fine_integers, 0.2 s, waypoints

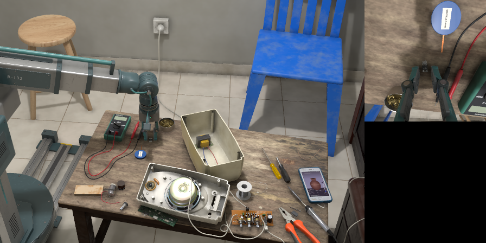R 254 -557 17, 0 0 -100, -23 97 0, 22. Base. Camera -1118 -970 1283, 75 16 -64, 21 -98 0
25365,-55659,1667,-3565,31203,-64,2232,0,0,0

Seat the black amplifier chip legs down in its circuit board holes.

25363,-55652,1689,-3563,31203,-65,732,-7,0,0
